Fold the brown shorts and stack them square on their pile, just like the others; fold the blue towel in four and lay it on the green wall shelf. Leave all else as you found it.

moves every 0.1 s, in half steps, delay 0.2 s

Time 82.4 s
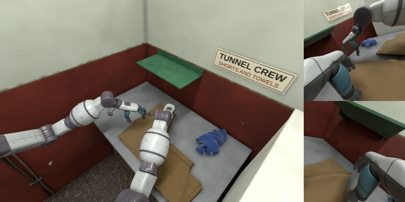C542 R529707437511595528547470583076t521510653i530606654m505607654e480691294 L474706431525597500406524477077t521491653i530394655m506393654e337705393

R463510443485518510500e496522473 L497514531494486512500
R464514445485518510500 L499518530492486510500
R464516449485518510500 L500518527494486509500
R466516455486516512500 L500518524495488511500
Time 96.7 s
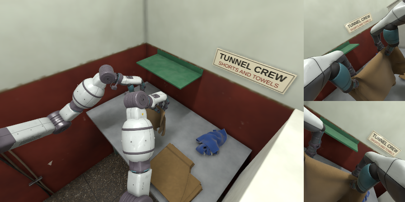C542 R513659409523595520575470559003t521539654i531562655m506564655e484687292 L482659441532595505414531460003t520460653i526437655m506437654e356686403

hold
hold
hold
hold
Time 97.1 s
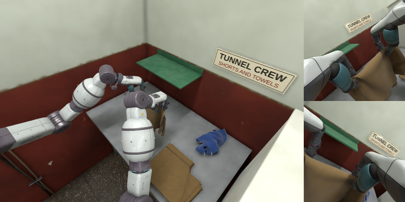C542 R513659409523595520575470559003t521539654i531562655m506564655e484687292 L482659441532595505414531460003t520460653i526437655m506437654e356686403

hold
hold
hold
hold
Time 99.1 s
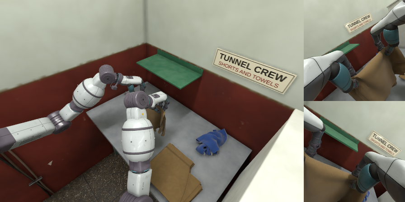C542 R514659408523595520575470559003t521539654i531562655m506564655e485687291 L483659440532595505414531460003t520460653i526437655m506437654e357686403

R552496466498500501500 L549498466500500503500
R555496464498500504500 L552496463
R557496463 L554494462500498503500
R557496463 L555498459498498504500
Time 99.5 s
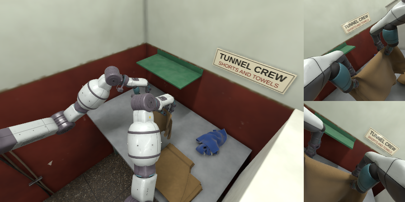C542 R523658402522596519576471559003t521539654i531562655m506564655e489686286 L492659434530595504413529460003t520460653i526437655m506437654e365684401

R558496461498500501500 L556496461
R557496463497500502500 L556494461498500501500e535472498
R552496466 L551496464500500503500e521460512
R547496469500500503500 L543496470e513456518
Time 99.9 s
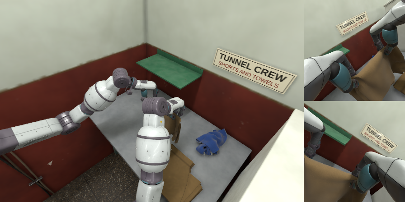C542 R535658395520596518576473559003t521539654i531562655m506564655e493685280 L504658426527596503413526459003t520460653i526437655m506437654e375681398

R539498472 L536498475498500501500e510462515
R533498477498500501500 L529498479e515472507
R520498486 L518498487
L507500495500500500500
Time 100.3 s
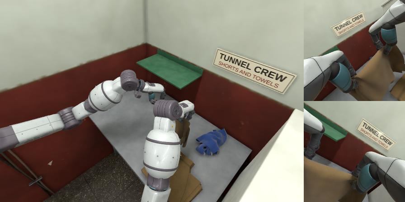C542 R545657388518597517577475559003t521539654i531562655m506564655e496683275 L513658419525597503412524459003t520461653i526437655m506437654e379672400

hold
hold
hold
hold
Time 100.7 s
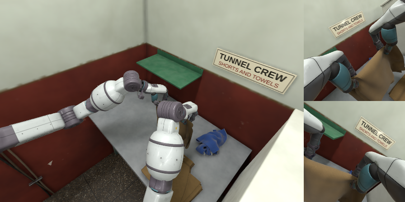C542 R548657386518597516577476559003t521539654i531562655m506564655e497683274 L516658417525597503412524458003t520461653i526437655m506437654e381671400

hold
hold
L498498501
hold
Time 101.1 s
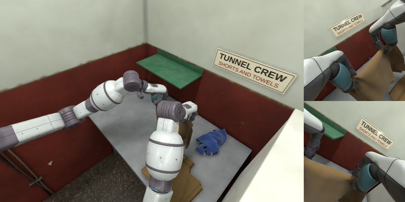C542 R547657386518597516577476559003t521539654i531562655m506564655e497683274 L516658417525597502412524458003t520461653i526437655m506437654e381671400

hold
hold
hold
hold
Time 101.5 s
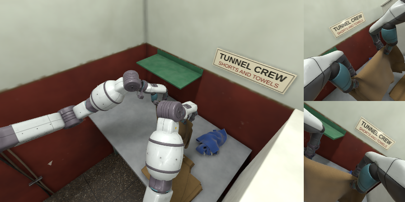C542 R547657386518597516577476559003t521539654i531562655m506564655e497683274 L516657417525597502412524458003t520461653i526437655m506437654e381671400

hold
hold
hold
hold
hold
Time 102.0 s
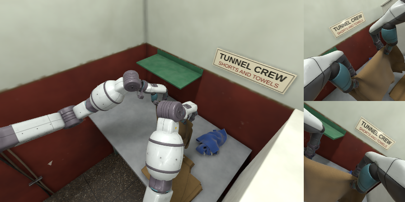C542 R547657386518597516577476559003t521539654i531562655m506564655e497683274 L516657417525597502412524458003t520461653i526437655m506437654e381671400

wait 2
Re489508512
Re472522530
Re459532543
Re456532548
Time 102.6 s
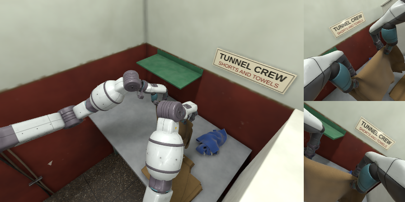C542 R547657386518597516577476559003t521539654i531562655m506564655e496683275 L516657417525597502412524458003t520460653i526437655m506437654e381671400

Re454528549
Re454522549
R502498499499502498500e452520551
Re455516547
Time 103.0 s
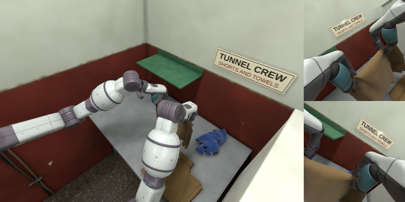C542 R547657386518597516577476559003t521539654i531562655m506564655e487690284 L516658418525597502412524458003t520461653i526437655m506437654e381671400

hold
hold
R500500497
hold
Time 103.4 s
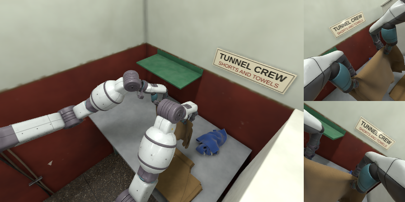C542 R547657387518597516577476559003t521539654i531562655m506564655e479693293 L516657417525597502412524458003t520461653i526437655m506437654e381671400

hold
hold
hold
hold
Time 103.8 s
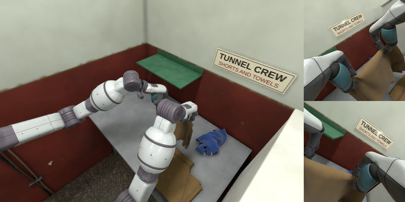C542 R547657386518597516577476559003t521539654i531562655m506564655e479693293 L516657417525597502412524458003t520460653i526437655m506437654e381671400

hold
hold
R514498492e518492485 L514498492
R530498484e537484466 L528498485
R544498476498498501500e537482466 L543496477
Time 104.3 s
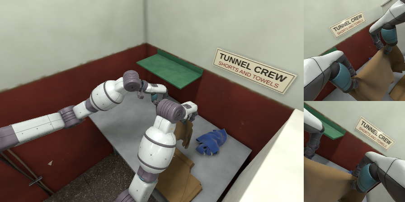C542 R547657386518597516577476559003t521539654i531562655m506564655e479693293 L516657417525597502412524458003t520461653i526437655m506437654e381671400

R552500473e529484475 L549498473501498502500
R554496472 L552498473
R553498470500498500500 L551498472498498501500
R551500469500496500500 L551498472
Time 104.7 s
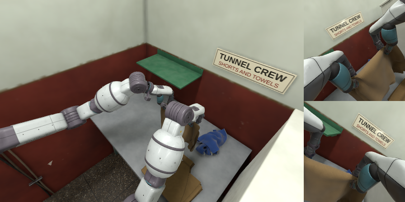C542 R557657382518597515577477560003t521539654i531562655m506564655e485690287 L525657413524597503412523458003t520461653i526437655m506437654e387668397

R553500468 L550502467
R550502467500498500500 L549504466500498500500
R547504467498498501500 L546502468
R541504468 L540504470501498502500
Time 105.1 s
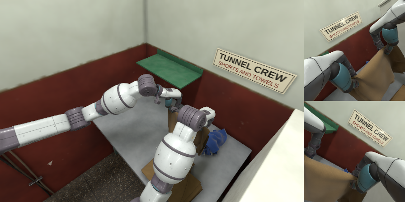C542 R567657376517597515576477561003t521539654i531562655m506564655e490688283 L536658406524597502412522457003t520461653i526437655m506437654e397664392

R537502469500498500500 L535504470
R531504471500498500500 L530506474500498500500e523486484
R526504474500498500500 L524504476e514480495
R521506478498498501500 L519504479e508478501
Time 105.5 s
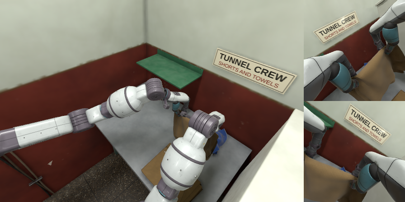C542 R575658370516598514575479562003t521539654i531562655m506564655e493686279 L543659401523597502413521456003t520461653i526437655m506437654e404661386

R516506481 L513506484500500500500e505484504
R503514483502500499500 L501514484e495504503
R489520484 L489520484500500497500e485524506
R483524483503500498500 L481524484502500496500
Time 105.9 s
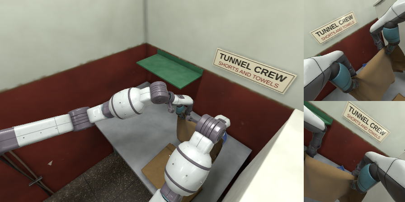C542 R580660365515598514575479563003t521539654i531562655m506564655e495685276 L548660396522597502413521455003t520461653i526437655m506437654e407657385

R481522484502498496500 L480526485
R481524484 L481526484500500497500
R483524483502500499500 L481524484500500497500
R483526483503500498500 L482526485502500496500
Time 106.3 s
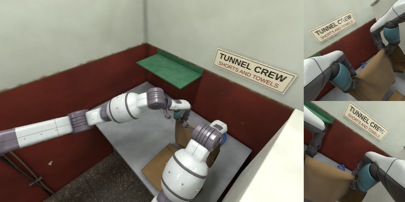C542 R576665362517597516574476563003t521539654i531562655m506564655e492691271 L545665393525597503414523455003t520461653i526437655m506437654e403663386

R483526483 L482524485
R483524483502500496500 L481526484502500499500
R484524484 L483524483502500499500
R483526483502500499500 L483526483500500497500
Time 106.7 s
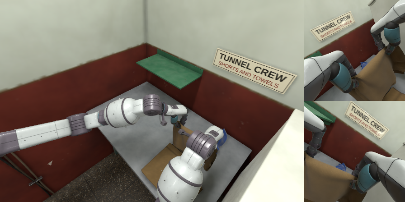C542 R573670358519597517574474563003t521539654i531562655m506564655e488698266 L542670389527596504414526455003t520461653i526437655m506437654e399670387

R484524484503500498500 L484526484502500496500
R483526483 L482526485
R483524483502500496500 L482526485500500497500
R483524483 L482524485500500497500
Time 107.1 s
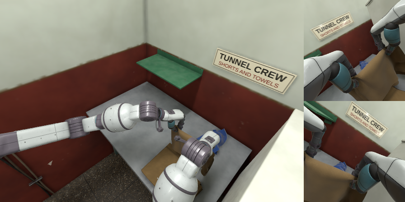C542 R570676355521596519573471562003t521539654i531562655m506564655e484704262 L538676386529595506415529456003t520460653i526437655m506437654e395676386

R484524484502500499500 L484526484500500497500e478522503
R490514490502500499500 L490514490
hold
hold
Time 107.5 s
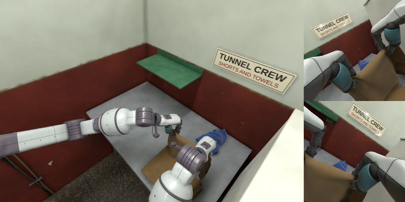C542 R567681352522595521573470561003t521539654i531562655m506564655e480709257 L535681383531595506416531456003t520460653i526437655m506437654e391681386

hold
hold
hold
hold
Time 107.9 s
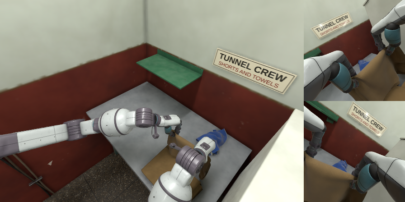C542 R566681351523595521573469561003t521539654i531562655m506564655e480710256 L535681383531595506416531456003t520460653i526437655m506437654e390682386

hold
hold
hold
hold
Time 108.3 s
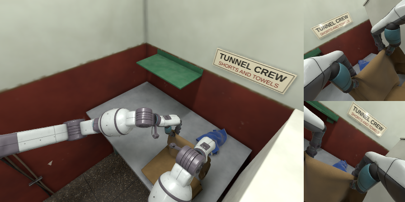C542 R566681351523595521573469561003t521539654i531562655m506564655e480710256 L535681383531595506416530456003t520460653i526437655m506437654e390682386

hold
R494504495502498499500 L491504494503502498500
R486510488502498496500 L485510489
R482516481504500495500 L480516482504500495500
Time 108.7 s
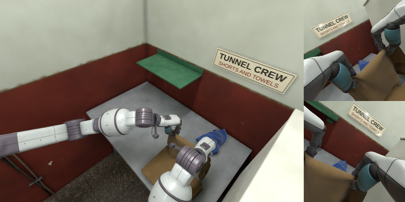C542 R566681351523595521573469561003t521539654i531562655m506564655e480710256 L535681383531595506416531456003t520460653i526437655m506437654e390682386

R479514478505500494500 L479514478503500493500
R477518477505500494500 L477522477503500493500
R476520476505500494500 L475522478503500493500
R473524475505500494500 L473524475504500492500
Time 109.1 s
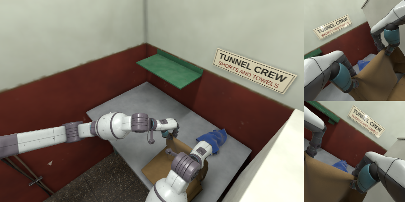C542 R563684348526594524571465561003t521539654i531562655m506564655e476714251 L531684379535593508417535457003t520460653i526437655m506437654e386687386

R473526475505500494500 L473524475504500492500
R472526473505500494500 L472528473504500492500
R473528472505500494500 L471528476504500492500e464532494
R473530475505500494500 L473530475504500492500e464532494
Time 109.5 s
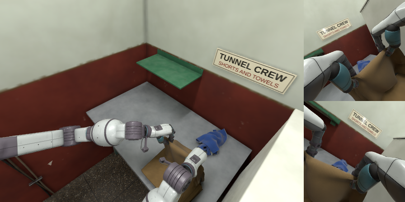C542 R557689343530591527570459559003t521539654i531562655m506564655e468721244 L526689374540591511419541458003t520460653i526437655m506437654e379694385

R474530477507500493500 L473528475504500492500e464532491
R474530477507500493500 L473532475504500492500
R476528476504498492500 L475528478504500492500
R475528478504498492500e452522470 L475530478504500492500
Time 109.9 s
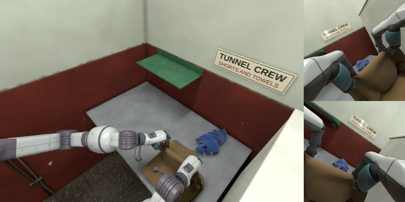C542 R552694338534589531568454557003t521539654i531562655m506564655e459727236 L521694369545588513421546459003t520460653i526437655m506437654e372701383

R479528481505500494500e450522474 L477528482504500492500
R481528484505500494500 L479526483503500493500
R482522485504500495500 L482524485503500493500
R484522487504500495500 L485522486504500495500
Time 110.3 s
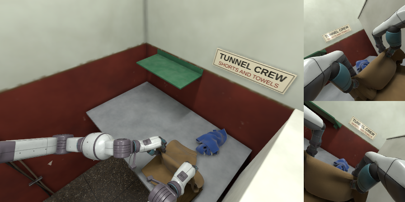C542 R548700334539586534565448556003t521539654i531562655m506564655e448732229 L516700365550585516424552461003t520460653i526437655m506437654e365708380

R488518489 L488518489502500496500
R493510493 L491510494
R498504497502500499500
hold
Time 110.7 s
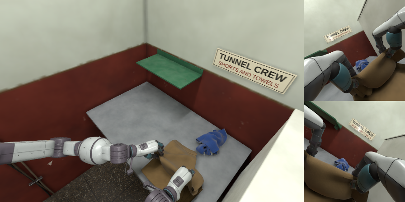C542 R544704331541583537563445554003t521539654i531562655m506564655e441734224 L513704362553583518426556462003t520460653i526437655m506437654e360712377

hold
hold
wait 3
R495504496502500499500 L495504496503500498500
R489508491502500496500 L489508491504500495500
